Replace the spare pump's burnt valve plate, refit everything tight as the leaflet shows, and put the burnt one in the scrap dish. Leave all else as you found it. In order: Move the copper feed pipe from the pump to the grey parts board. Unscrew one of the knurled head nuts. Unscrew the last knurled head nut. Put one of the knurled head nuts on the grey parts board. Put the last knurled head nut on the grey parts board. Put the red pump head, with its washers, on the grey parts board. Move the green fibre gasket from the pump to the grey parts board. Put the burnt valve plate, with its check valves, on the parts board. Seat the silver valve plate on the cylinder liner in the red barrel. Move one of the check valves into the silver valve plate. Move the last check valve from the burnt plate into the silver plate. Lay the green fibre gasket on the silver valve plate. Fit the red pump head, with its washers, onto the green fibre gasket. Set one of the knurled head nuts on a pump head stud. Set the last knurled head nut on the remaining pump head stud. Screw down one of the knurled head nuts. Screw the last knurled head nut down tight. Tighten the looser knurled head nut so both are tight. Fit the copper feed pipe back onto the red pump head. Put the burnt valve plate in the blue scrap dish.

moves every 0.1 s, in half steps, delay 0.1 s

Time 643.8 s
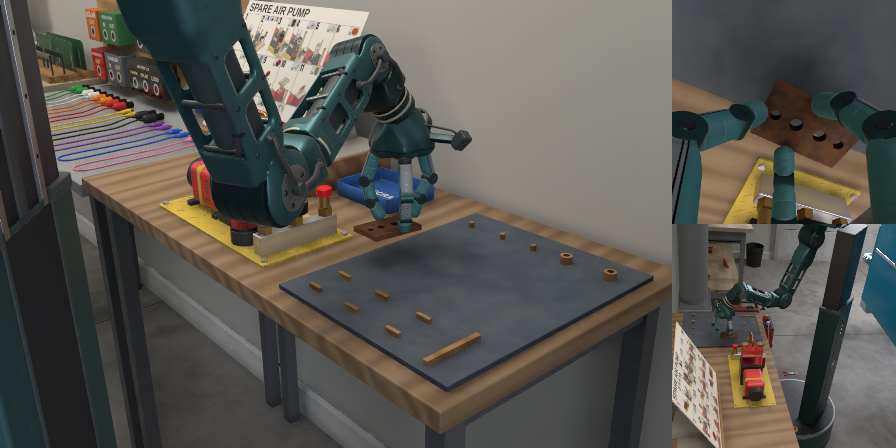C522 R522600511500600501417500444044t500477653i529517656m470517656e479567447

R500446565503488497500
R500452586505484496500
R499456597505482496500
R499456597505484494500
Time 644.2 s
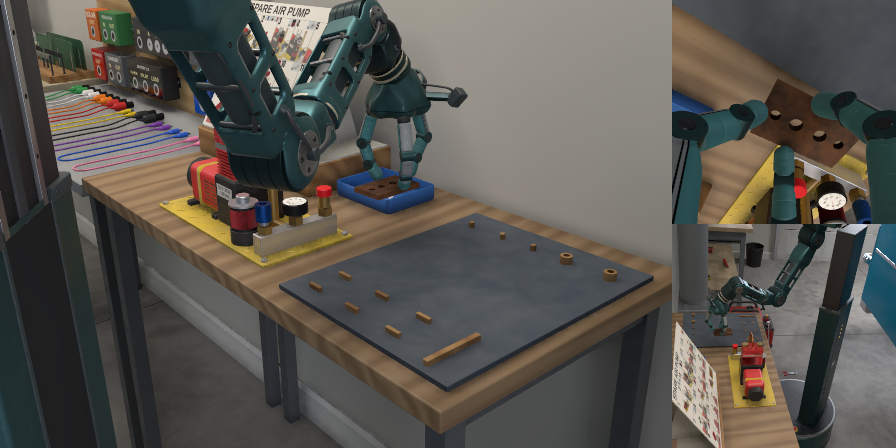C522 R522589528503600503424504435044t500477653i529517656m470517656e483559460

R499456597506484494500
R500456594507482496500
R500456594507482496500
R501456596507484496500
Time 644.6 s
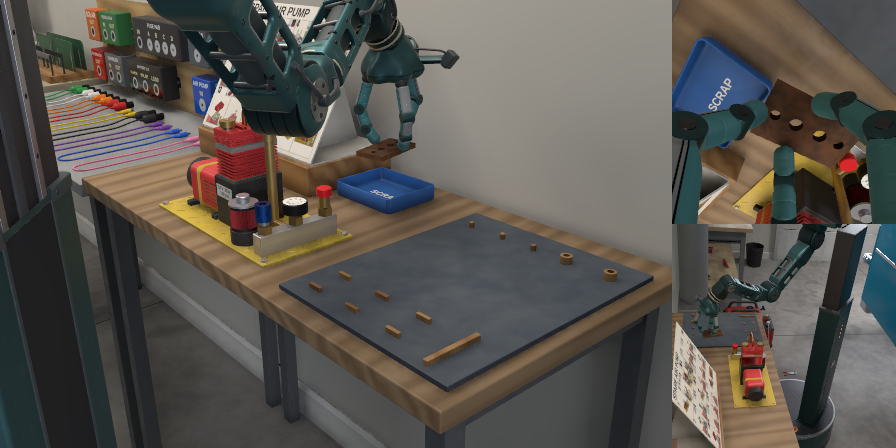C522 R523580550506600507434509426044t500477653i529517656m470517656e485546474

R499456597507484496500
R500458594507482496500
R500462582507484496500
R501468571507488496500
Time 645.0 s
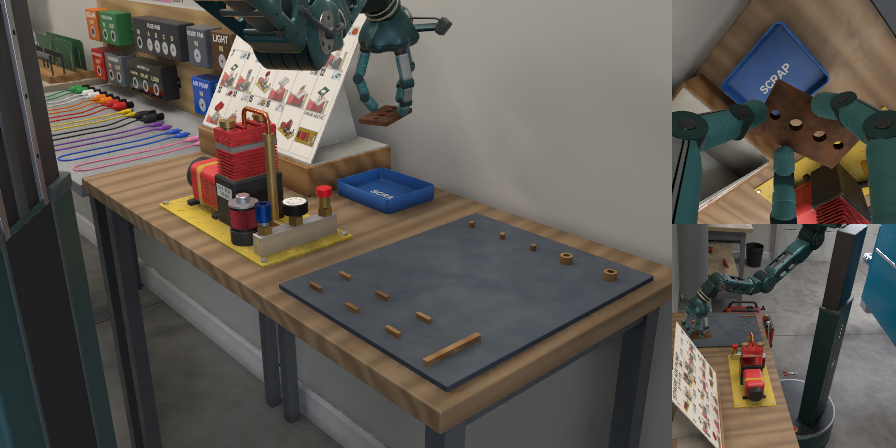C522 R523571570508599512444514419044t500477653i529516656m470517656e487528487

R500472561505490496500
R501482535503494497500
R502494512504498499500
hold
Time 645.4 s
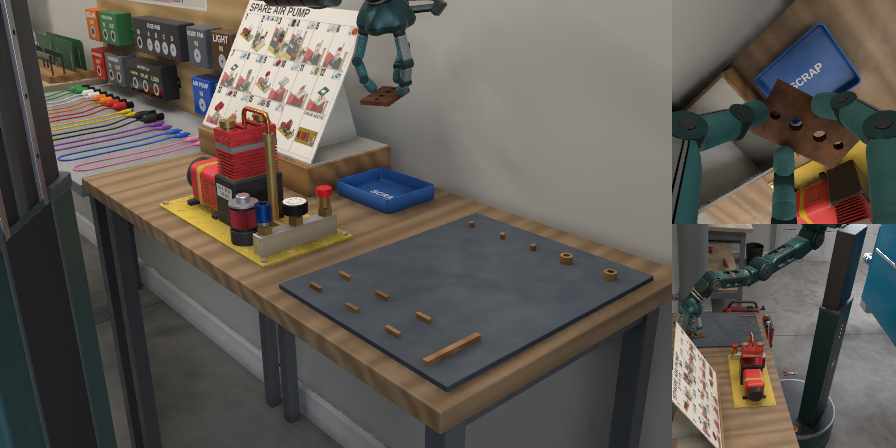C522 R523567578509599514448517416044t500477653i529516656m470517656e488514492

hold
hold
hold
R499502498
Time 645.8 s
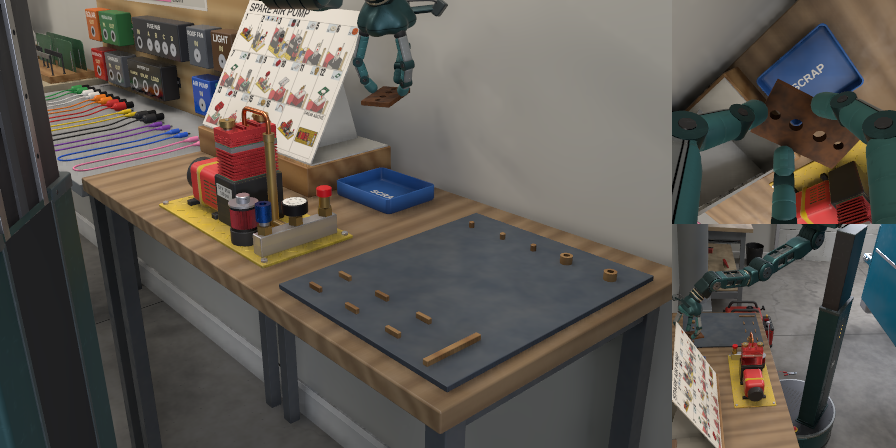C522 R523567578509598515448517416044t500477653i529516656m470517656e488515492

R499510498e500512500
R500522500e500522500
R500534500e501534502
R500544500e500540500
